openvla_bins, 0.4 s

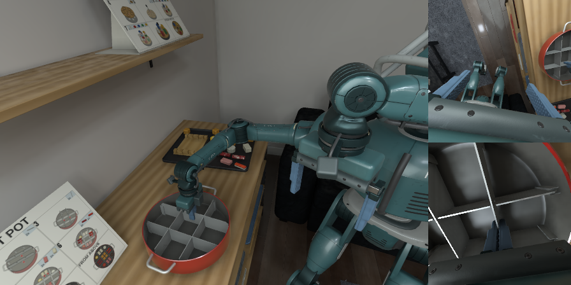R -78 269 869, 6 85 52, 39 -50 77, 2. L 200 108 423, 6 85 52, -65 -36 67, 110. Base. Camera 725, -6 -85 -52

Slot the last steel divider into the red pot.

129 131 130 128 128 128 0 128 128 128 128 128 128 255 128 128 128
